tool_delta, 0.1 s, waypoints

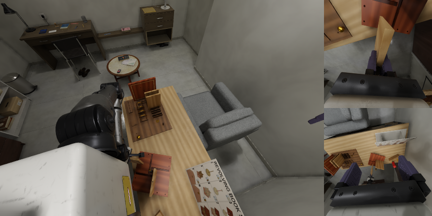R 440 274 87, 0 100 0, 33 0 -95, 94. L -210 750 108, 0 100 0, -15 0 -99, 12. Base. Head 71 58. Camera 1014, 0 85 53, 100 0 0

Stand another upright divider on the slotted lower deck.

R500500500 L523527504499500498488 B499500500 E499500
